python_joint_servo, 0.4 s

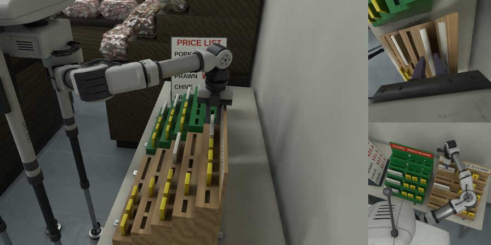R joints 55 107 -87 90 -74 93 -54, 779 -80 277, 1 0 -100, 100 0 1, 22. Torso joints 684. Base. Camera 761 -900 783, -8 84 -54, 99 11 3
arm.servo_j([0.960, 1.862, -1.513, 1.565, -1.285, 1.624, -0.950])
arm.gripper.move(0.022)
torso.move(0.684)
base.move(0.000, 0.000, 0.000)

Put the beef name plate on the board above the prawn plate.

arm.servo_j([0.960, 1.851, -1.524, 1.573, -1.295, 1.612, -0.951])
